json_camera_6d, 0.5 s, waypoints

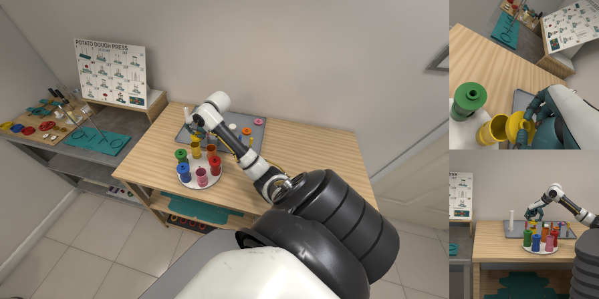R -121 -58 730, -1 63 77, -84 -43 34, 6, tips 18 32 106, 18 62 108, 7 45 63, -10 42 56, -22 41 51. Base. Head -44 50. Camera 648, 1 -64 -77
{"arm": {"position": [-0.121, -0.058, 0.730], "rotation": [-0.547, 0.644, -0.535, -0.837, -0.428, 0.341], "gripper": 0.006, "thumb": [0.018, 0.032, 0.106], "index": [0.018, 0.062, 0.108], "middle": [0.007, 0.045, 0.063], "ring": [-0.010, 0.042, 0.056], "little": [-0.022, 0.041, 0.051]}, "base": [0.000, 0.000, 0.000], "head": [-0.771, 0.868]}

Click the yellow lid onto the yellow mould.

{"arm": {"position": [-0.131, -0.038, 0.722], "rotation": [-0.539, 0.643, -0.544, -0.842, -0.419, 0.340], "gripper": 0.000, "thumb": [0.017, 0.036, 0.104], "index": [0.019, 0.056, 0.105], "middle": [0.007, 0.044, 0.063], "ring": [-0.011, 0.042, 0.056], "little": [-0.021, 0.041, 0.052]}, "base": [0.000, 0.000, -0.001], "head": [-0.761, 0.861]}
